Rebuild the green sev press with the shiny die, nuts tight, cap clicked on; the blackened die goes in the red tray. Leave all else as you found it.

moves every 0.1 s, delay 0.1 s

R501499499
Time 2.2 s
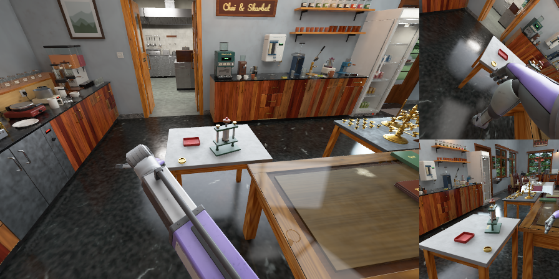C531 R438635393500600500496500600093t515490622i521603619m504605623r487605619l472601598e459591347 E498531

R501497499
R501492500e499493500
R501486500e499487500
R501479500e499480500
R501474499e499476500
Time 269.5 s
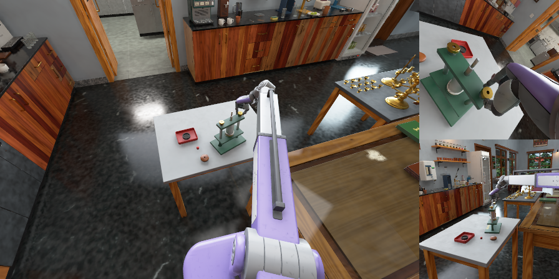C549 R544670454500600499424501565005t511529621i518565623m507533578r492529571l484530562e564619417 E488549

R501499500501550500500t509526489i504475493m500499496r500499496l500500498
R500498499501550500500
R499498498501549499500t503525489i502474491m500500497r500500496l500501498
R499498499501550499500
R499498499501550499500t500525490i504475492m500500497r500500497
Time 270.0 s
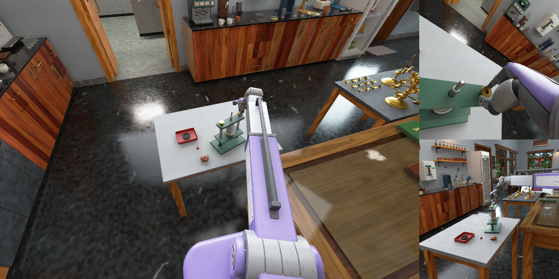C549 R545670454500600499501501600005t521529621i515565623m507532573r492529566l483530558e548619402 E488549

R499498499501550499500r500500497
R499498499500550499500
R500498500500550499500
R500498500500550499500
R501498500500550499500
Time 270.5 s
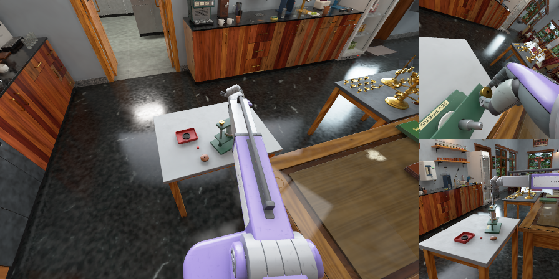C549 R545670454499600500577501564005t518529622i515565623m507532571r492529564l483531557e529619407 E488549

R501498500500550499500
R501498499500549499500
R501498499499550500500t502526489m500501499l501500500
R501498499499551500500
R501498500499540500500
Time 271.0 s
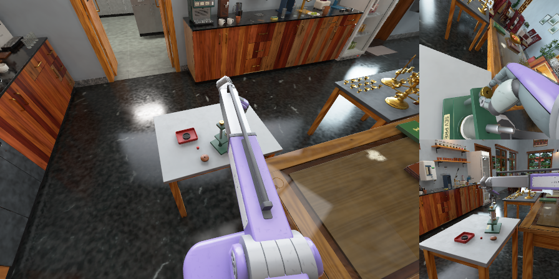C549 R545670454500600501598501482005t518528622i515565623m507532570r492529564l483531557e520619427 E488549

R501497499499521500500
R501497499499507500500
hold
R501498499
Rt502519493i503480495
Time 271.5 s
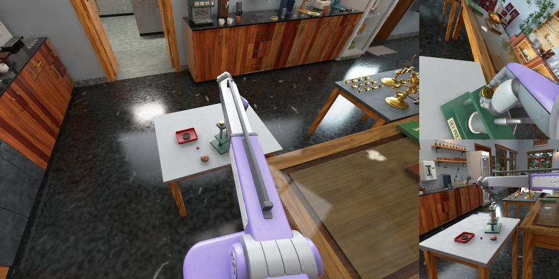C549 R545670454500600500590500456005t517529621i515565623m507533570r493528564l483531556e520619437 E488549

R501497499t501507498i501493499r500500499
Rt500499500i500501500r500500501
Rr499500500
Ri500501500r500500499
Rt500500499i500501500r500500499
R501499499500496500500t500498500i500503500
R501499499500477500500t500493500i500508500m500500504r500500503l500500503
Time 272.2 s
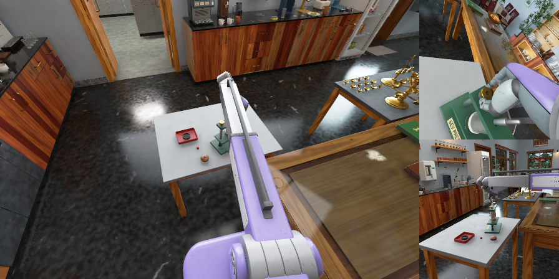C549 R545669454500600500590500456009t516526622i515567623m507533570r493528564l483531556e520619437 E488549

R501499499500457500500t499493500m500501505r499499505l499500508
R500499498500445500500t499496500m500502511r499501509l499500506
R500499498500442500500m500501506r499501506l500501509
R500499499501441500500t499501500m500501504r500501504l500501506
R500499499501441500500m500501503r499502505l500502506
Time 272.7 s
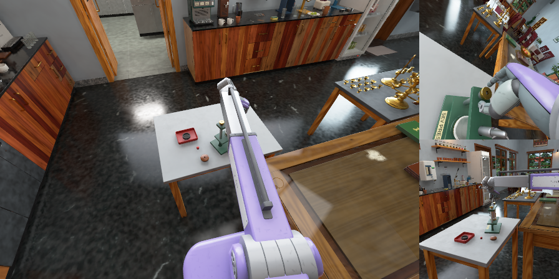C549 R545669454500600499597500524020t516519622i515575623m507534579r492529572l482531564e521619419 E488549

R501499499501440500500l500501502
R501498498501441501500m500501503r500501502l500501502
R502498498501442501500m500501503r500501501l500500502
R502498499501442501500m499501503
R502499500501441501500m499501503
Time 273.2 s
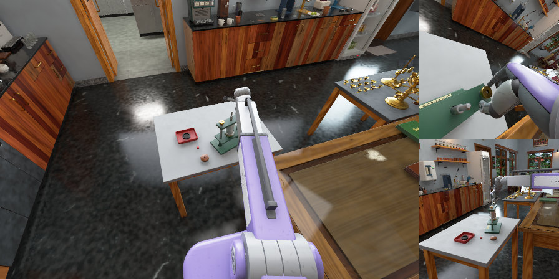C549 R545669454501600498529501596020t515520622i515575623m507535583r491531578l482532569e539618401 E488549

R501499500501442501500m500501503
R501498500501442502500
R501498500500441502500
R501498500500441502500
R500499499500444501500t500501500
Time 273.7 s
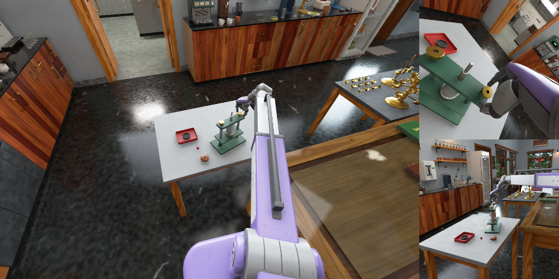C549 R545669454501600500426501567021t515520622i515575623m507536587r491531578l482532570e564618415 E488549

R500499500500464501500t500504500i500497500
R498499500
R498499499499497501500t500504500i500497500
Rt500504500i500497500
hold
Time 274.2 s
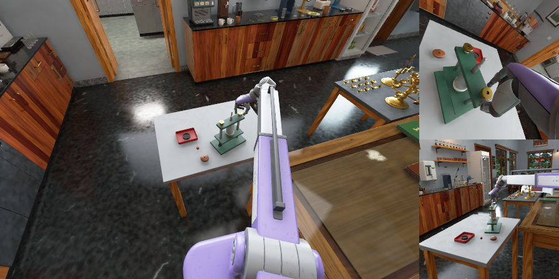C549 R544669454501600500405500531016t515524622i515572623m507536587r491531578l482532570e567619424 E488549

Rt500503500i500497500
Rt500499500i500497500
Ri500497500
Ri500497500
Ri500496500
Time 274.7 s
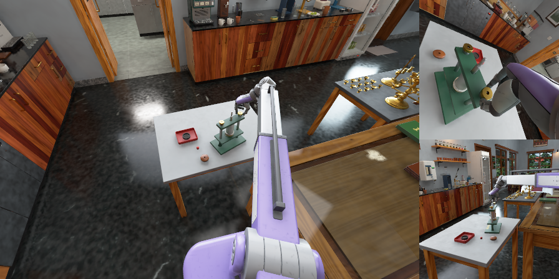C549 R544669454500600500405500531012t515525622i515568623m507536587r491531578l482532570e567619424 E488549

Rt500505499i500495499
R500499499500501500500t501515496i502486497m500499497r500499496l501500498
R501499499500515500500t502520494i503481495m500498496l502499496
R501499499500533500500t502518494m500498496r500499496
R501498499501545500500t501511497i501489498m500498496r500499496l502500496
R501498499501548500500t502512496i501487497m500498496r500499496l502500496
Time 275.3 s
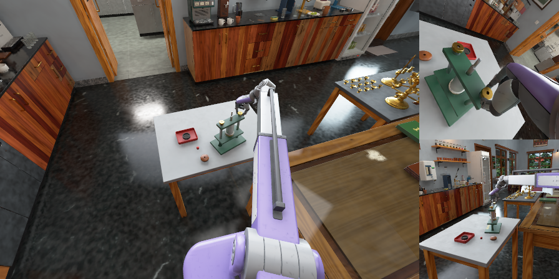C549 R544670454500600499418501557007t514528621i516565623m507534583r491530575l483531566e565619419 E488549

R501498499501549500500t503515495i502484496m500499496r500499496l501499496
R501499500501549500500t503518494i503480495m500499496r500499496l501499496
R501498499501549499500t504520493i504478494m500499496r500499496l500499496
R501498499501549499500t504523491i504476492m500499496r500499496
R501498499501549499500t505524491i503474492m500499496r500499496l500500498
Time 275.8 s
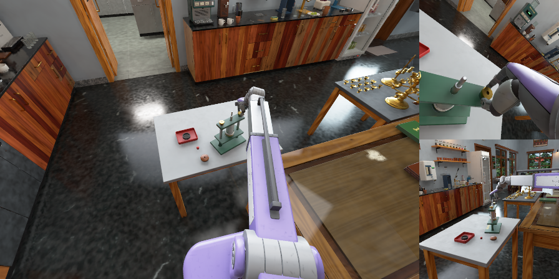C549 R545670454500600499489501599006t513528621i517565623m507533577r492529569l484530559e551619403 E488549

R501498499500549499500t506524491m500499496r500500496l500501499
R501498499500549499500t507524491i504475492m500500496r500500496
R502498499500548499500
R501498498501539499500t509524490m500501498r500500497l501501500
R501498498500527499500t511525490i504476492
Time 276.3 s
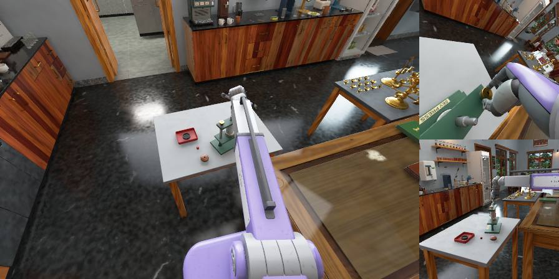C549 R545670454499600500566500575005t510528621i515564622m507532571r492528566l483531557e532619404 E488549

R501499499500489500500
hold
R501498499500489500500t513525490m500500499
hold
hold
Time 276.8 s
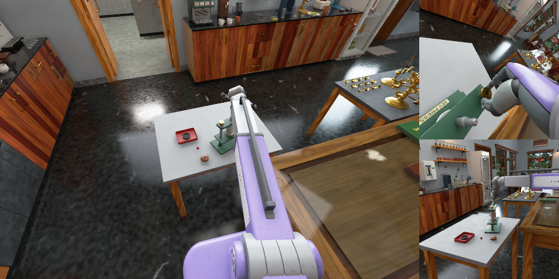C549 R545670454499600500563500578006t513528621i515564622m507533570r492528565l483531557e531619405 E488549

R499499500500506500500t509530487i505472490
R499499500500511500500t511539479i508463483
R499499500500514500500t511540478i508462482
R499499500500513500500t513542477i509459480
R499499500500509500500
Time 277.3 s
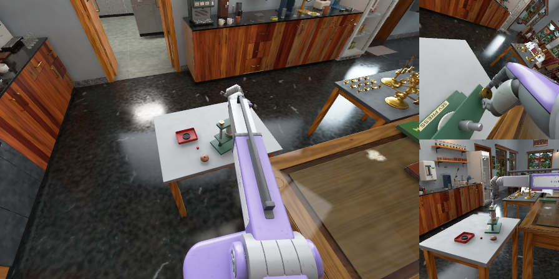C549 R545670454500600500573500569005t510528621i516564622m507533570r492528565l483531557e529619407 E488549

hold
Rt517542476
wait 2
R500498500t510523491i503478493r500500499
Rt499500500i500499500r500500499l500500499
Rt500499500i500501500r499500500l499500500
Rr499500500l500500501
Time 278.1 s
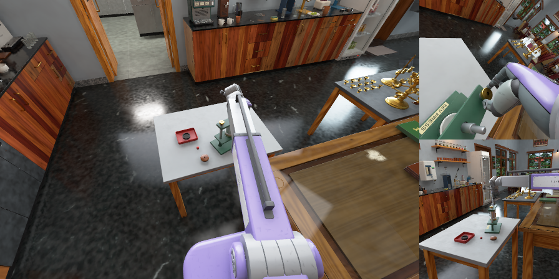C549 R545669455500600500576500565007t507527621i515565623m507533570r492528565l483531556e527619408 E488549

R500498499t502500500i500501500r500500501l501500501
Rt501500500r501500500l501500500
Rt502496499i500504500m500500501l501500501
Rt505491500i500511500m500502505r500501505l500500506
Rt506492500i500512500m500501510r499501506l500499507
Rt504497501i499507500m499502512l499501507
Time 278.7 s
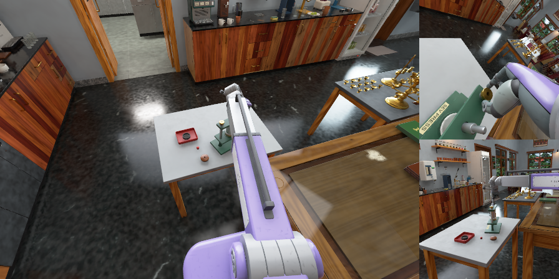C549 R545669455500600500576500564014t510522621i516571623m507533571r492529567l483531558e527618408 E488549

R501495499t502498501i499504500m499501507r499501503l499500504
R501485499t501496500i500505500m500501503r500501503
R500472498t501492500i500508500m500501503r500501503l500501502
R497458496500498501500t501490500i500509499m500501504r500501503l500501502
R492454492500494500500m500501503r500501504l500501506
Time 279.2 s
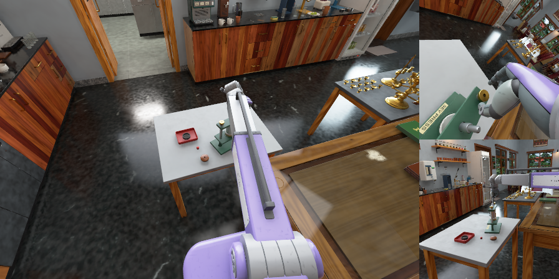C549 R545664454500600500577500564029t515515622i515583623m506535582r492530574l482531565e527614408 E488549

R485463486500488500500t500496500i500502500m500501503
R479477481500483500500i500499500
R476490478500481500500
R475498478500480500500
R475503478500480500500
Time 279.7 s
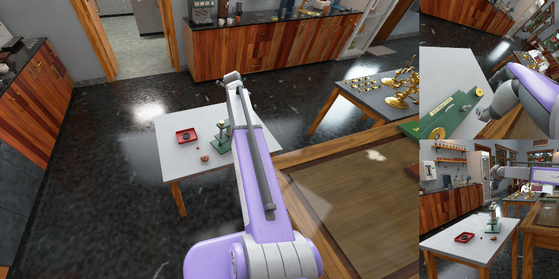C549 R536649448500600500561500579039t515507622i515587622m506536587r492531579l482532570e524601398 E488549

R475506479500481501500
R476509479500481501500
R476511479500480501500
R476513478500480500500
R475515478500481500500
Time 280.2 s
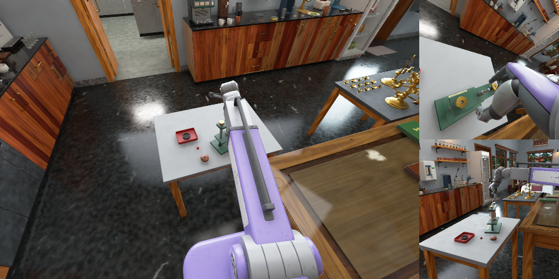C549 R523652437500600500530500596039t515507622i515587622m506536587r492531579l482532570e521605385 E488549

R475517478500481501500
R475519479500480501500
R476521479500480501500
R476523478500481501500
R476525478500481501500
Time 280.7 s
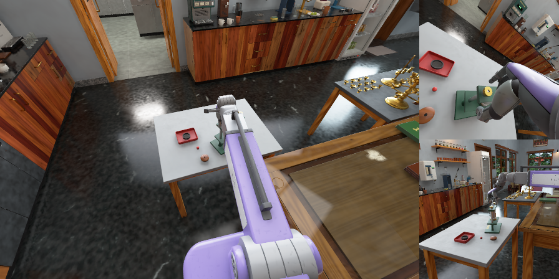C549 R510662427500600500495500600039t515507622i515587622m506536587r492531579l482532570e519613374 E488549

R475528478500480500500
R475531479500480500500
R476535479500481501500
R477541480500482501500
R479547481499483500500
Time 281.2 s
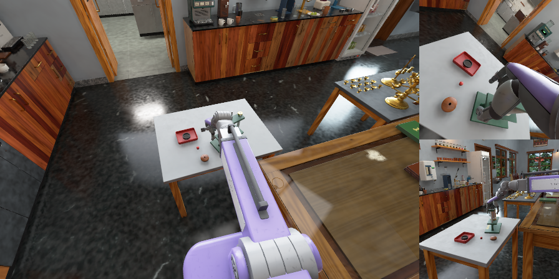C549 R497677416500600501462499592039t515507622i515587622m506536587r492531579l482532570e516625367 E488549

R484551486499487500500
R491553492500492501500
R497554496
R500549498
R501538499
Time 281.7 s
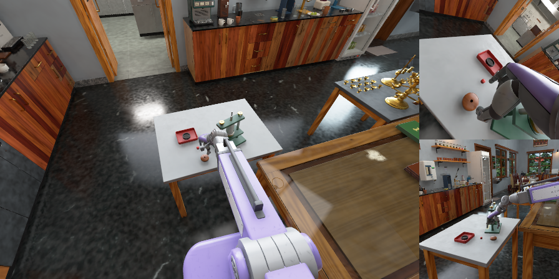C549 R490704410499600500445499583039t515507622i515587622m506536587r492531579l482532570e514647365 E488549

R500525499
R500511500
hold
hold
hold
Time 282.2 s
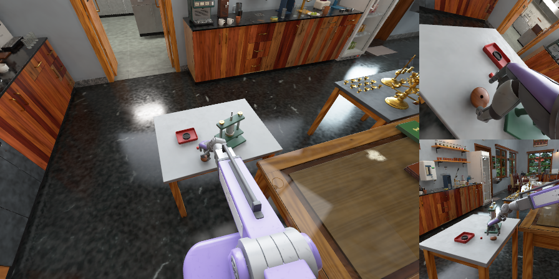C549 R490715410499600500445499583039t515507622i515587622m506536587r492531579l482532570e513656366 E488549

hold
R501499499
Ri500493500
R502504499500500499500t500504500i500490500
R502510499i500490500
R502516499i500493500
R502518499t500502500i500494500
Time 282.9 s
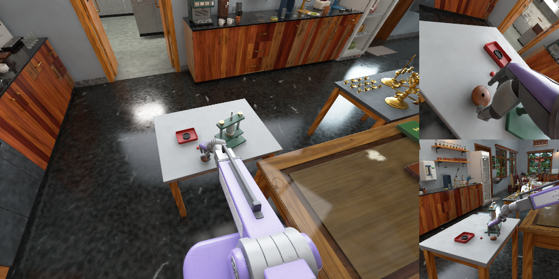C549 R490719410500600500445500583030t515511622i515576622m506536587r492531579l482532570e513659366 E488549

R501513499t500502500
Rt501500500i500500501
Rt501507499i501494500m500500498r500499498l501500499
Rt501514498i502486498m500498496r500499496l501499497
Rt501517497i502482497m500498496l502499496
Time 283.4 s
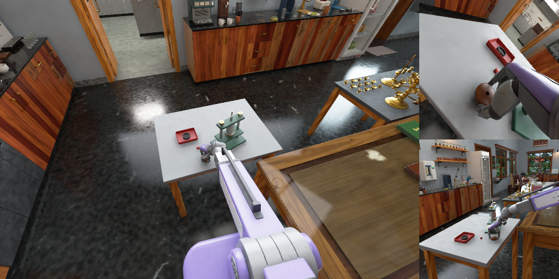C549 R490723410500600500445500583027t516513622i515574623m506536586r492531578l482532570e513662366 E488549

Rt500515497m500498496r500499496l502499496
Rt500518496i502479496m500498496r500499496l502500496
Rm500498496r500499496l501499496
Rm500499496r500499496l501499496
R501496500t501517497i502480497m500499496r500499496l501499496
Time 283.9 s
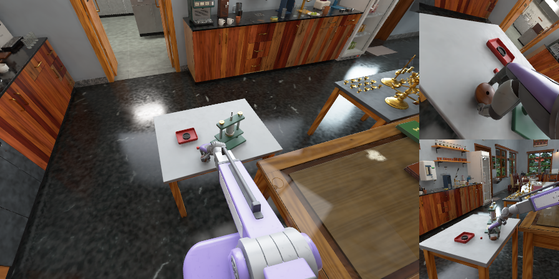C549 R490723410500600500445500583024t515515622i516574623m507533580r492530572l484530563e513662366 E488549

R501488500m500499496r500499496
R501477500i502479496m500499496r500499496
R501463500m500499496r500499496l500501499
R501452500
R504445503t501519496i502480496m500500497r500500496l500501499
